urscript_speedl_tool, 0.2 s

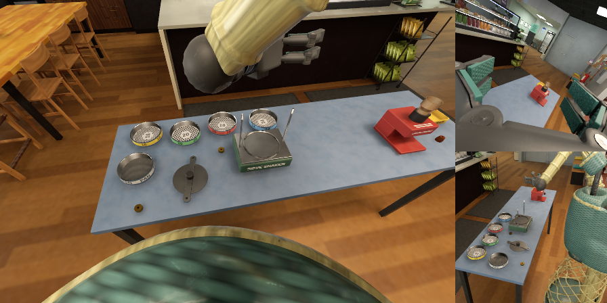R 144 164 456, 75 7 66, 66 -15 -73, 112. Base. Camera 701, 0 77 64, 100 0 0

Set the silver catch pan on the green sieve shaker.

speedl(in_tool([-0.001, -0.002, -0.005, 0.00, 0.00, 0.00]), a=5)
rq_move(0)
set_base([-0.121, -0.004, 0.36])
